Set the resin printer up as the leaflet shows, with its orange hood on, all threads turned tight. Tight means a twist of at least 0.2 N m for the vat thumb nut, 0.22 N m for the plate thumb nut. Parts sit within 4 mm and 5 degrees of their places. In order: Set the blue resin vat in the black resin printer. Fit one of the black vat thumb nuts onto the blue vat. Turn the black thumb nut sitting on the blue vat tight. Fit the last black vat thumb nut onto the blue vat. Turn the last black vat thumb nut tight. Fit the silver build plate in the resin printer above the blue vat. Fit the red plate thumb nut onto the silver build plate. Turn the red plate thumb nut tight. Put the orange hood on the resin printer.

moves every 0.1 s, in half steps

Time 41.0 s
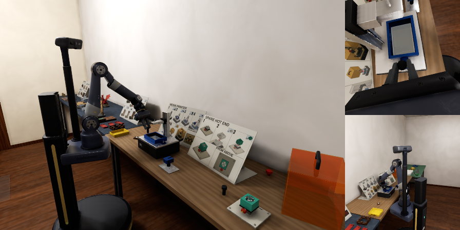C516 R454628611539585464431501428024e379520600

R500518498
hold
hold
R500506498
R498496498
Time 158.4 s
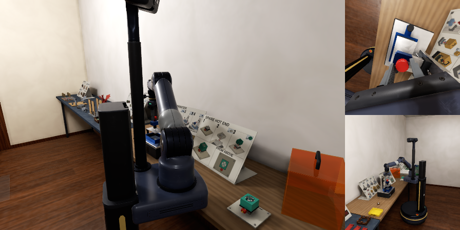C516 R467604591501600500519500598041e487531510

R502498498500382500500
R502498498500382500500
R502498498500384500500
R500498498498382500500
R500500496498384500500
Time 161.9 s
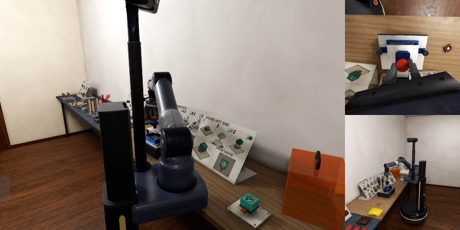C516 R467604591500600499424500565032e488531510

R502498500500616498500
R502498500500616498500
R502498500500620498500
R502498500500618498500
R502498498500618498500
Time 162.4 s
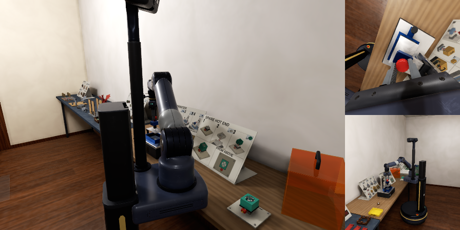C516 R467604591500600500525500597032e488531510

R502498498500616498500
R502498498500618500500
R502498498500608500500
R502498498500566500500
R502498498500524500500
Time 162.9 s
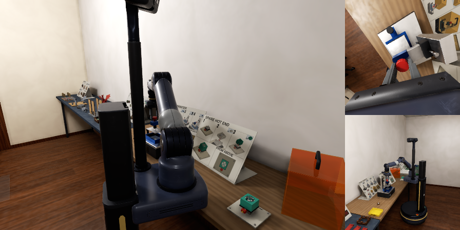C516 R467604591501600499590500544032e487531510

hold
hold
R502498498500500500510
R502498498500500500509
hold
hold
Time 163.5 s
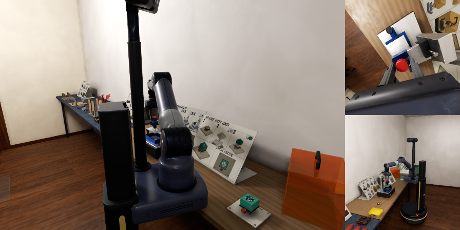C516 R467604591501600499590500544041e488531510

R500500498500474500500
R500498498500426500500
R500498498500394500500
R500498498500386500500
R502498498500382500500
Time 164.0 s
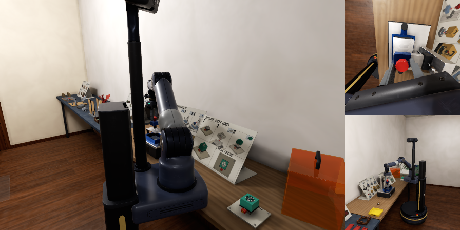C516 R467604591501600500540500591041e487531510

R502498498500382500500
R502500498500384500500
R500500496500384500500
R500498496500384500500
R500498498498382500500
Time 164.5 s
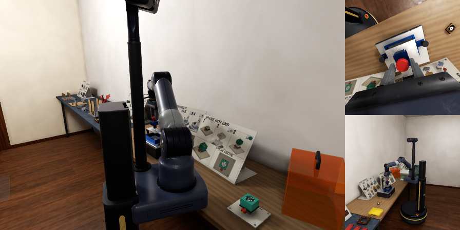C516 R467604591501600500435501576041e487530509

R502498498498382500500
R502500498500382500500
R500498498500382502500
R500498498498384500500
R502498498500380500500
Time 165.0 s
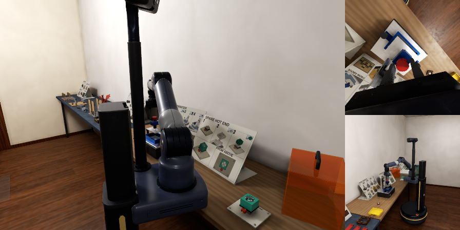C516 R467604591501600499403501474041e487531510

R500498498500382500500
R502498498500382500500
R500500498500384500500
R502498498500384500500
R500498496500384500500
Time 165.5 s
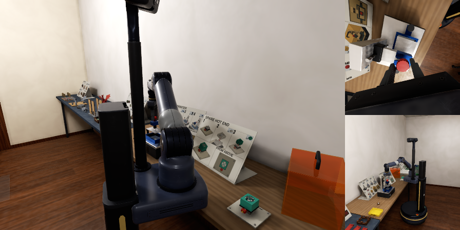C516 R467604591501600500481500402041e487531510

R500498496500382500500
R500500498500382500500
R502500498500410500460
R502498498500456500500
hold
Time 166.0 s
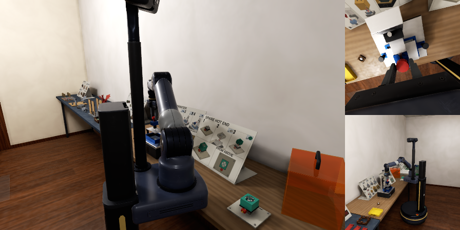C516 R467604591501600500562499422034e487531510

hold
hold
hold
R500498498500528500500
R500498498500576500500
R500498498500606500500
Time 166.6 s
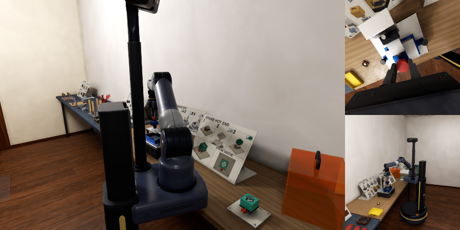C516 R467604591501600500539499408032e487531510

R500498498500614500500
R500498498500616500500
R500498500500620500500
R500498500502618500500
R500498500502616500500
